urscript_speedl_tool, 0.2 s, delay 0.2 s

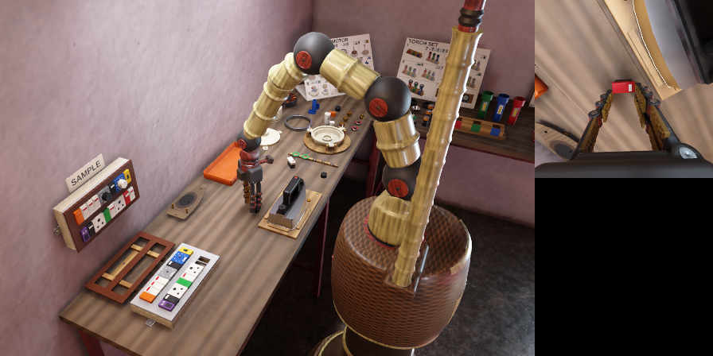R -63 1078 1268, 0 100 0, 55 0 -83, 43. Base. Camera 1122, 0 61 80, 100 0 0

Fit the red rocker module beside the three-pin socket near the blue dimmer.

speedl(in_tool([0.001, 0.000, -0.031, 0.00, 0.00, 0.00]), a=5)
rq_move(191)
set_base([0.000, 0.000, 0.00])
